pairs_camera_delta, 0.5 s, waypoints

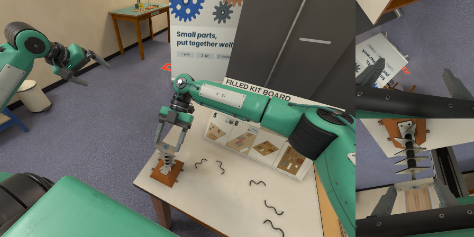R -37 88 535, -32 95 3, 89 31 -32, 71. L -316 -169 590, 32 15 93, -83 51 21, 110. Base. Camera 1385, 0 -72 -70

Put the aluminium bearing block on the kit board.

R: position x=+66 y=-35 z=-50 rotation rx=+9.9 ry=-1.8 rz=+5.9 grip=-10 | L: position x=+0 y=+0 z=+0 | base forward=+0 left=+0 turn_left=+0.0
